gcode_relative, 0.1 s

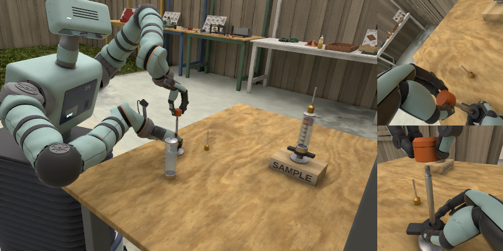R 512 -6 40, 19 70 -69, 97 -26 0, 13, tips 16 22 104, 16 56 106, 5 38 53. L 514 -4 153, 0 0 -100, -46 -89 0, 19, tips 13 -24 104, 20 -56 105, 4 -55 105. Base. Camera 769 -837 480, -23 89 -39, 96 27 5

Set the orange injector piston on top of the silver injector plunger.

T1 G91 G1 X0.0 Y0.0 Z0.0 A0.0 B0.0 C0.0 S0.0
T2 G91 G1 X0.0 Y0.0 Z0.0 A0.0 B0.0 C0.0 S3.8
